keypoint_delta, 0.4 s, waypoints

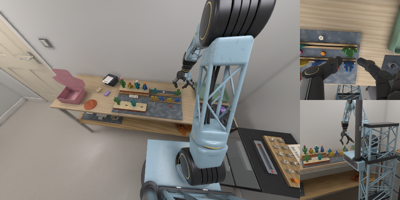R 276 668 644, 0 100 0, 99 0 -13, 38, tips 0 -31 176, 30 124 157, 0 30 178, -30 124 157. Camera 1650, 0 81 59, 100 0 0

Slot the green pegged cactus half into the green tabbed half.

R499536501506499497495499499t500505500i500498502m500496500r500498502
